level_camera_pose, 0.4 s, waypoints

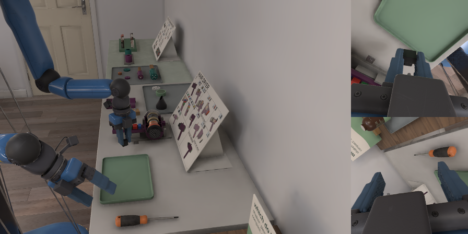R -198 588 626, 69 72 10, -72 65 24, 94. L -199 698 1053, 0 100 -1, -79 0 -61, 23. Base. Camera 802, 0 49 87, 100 -1 0
R450647407569572510428565524094 L450674513500600499421500439023 B500500500

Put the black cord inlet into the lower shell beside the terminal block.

R451647406569572510428565524094 L443672538500600500468500405000 B501500500
